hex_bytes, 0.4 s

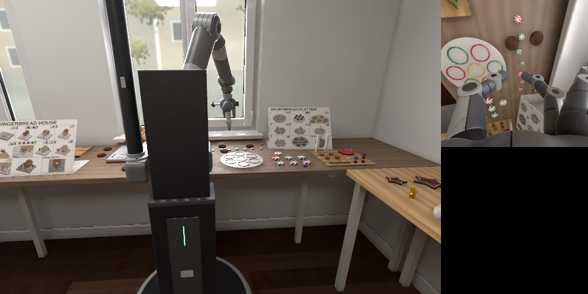R 52 314 1370, 7 98 16, 6 -17 98, 28, tips 0 -27 176, 30 125 157, 0 25 178, -30 124 157. Base. Camera 505, 0 32 95, 100 1 0

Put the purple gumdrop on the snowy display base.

3746BD8AB87E825D60D09800800800800800800800800800800800800800800800
